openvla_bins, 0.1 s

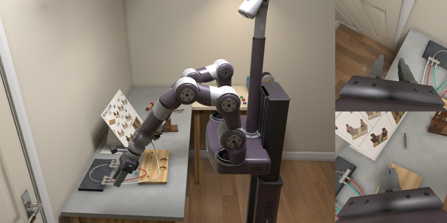R -105 159 1763, -30 49 82, 84 -27 46, 3. L -217 295 1304, -50 84 20, -23 -35 91, 41. Base. Camera 1021, -4 -90 -43

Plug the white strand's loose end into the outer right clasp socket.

116 134 125 128 110 121 0 128 128 128 128 128 128 111 128 128 128
